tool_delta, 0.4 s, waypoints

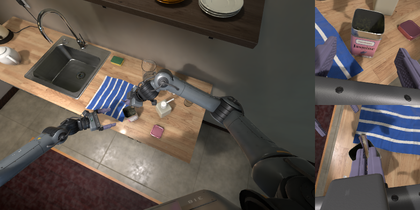R -163 637 265, -62 78 6, 3 -5 100, 7. L -284 731 205, 80 47 38, 43 0 -90, 94. Base. Camera 882, 0 93 36, 100 0 0

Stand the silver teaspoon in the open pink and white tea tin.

R525487526502502507493 B500500500
